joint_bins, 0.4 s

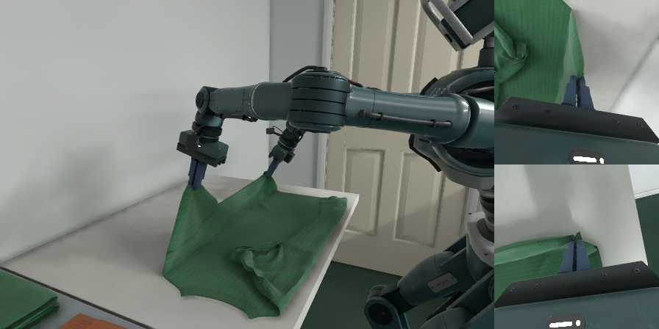R joints 91 35 -106 84 -113 57 -121, 625 -187 893, 49 0 -87, 1 -100 0, 3. L joints 101 40 -103 71 -89 73 -58, 627 284 984, 29 1 -96, 96 1 29, 4. Torso joints 376. Base. Camera 166 914 1226, 44 -87 -24, -89 -45 -1

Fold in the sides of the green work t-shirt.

128 130 127 134 122 127 134 0 129 134 127 140 124 126 135 14 128 128 128 128
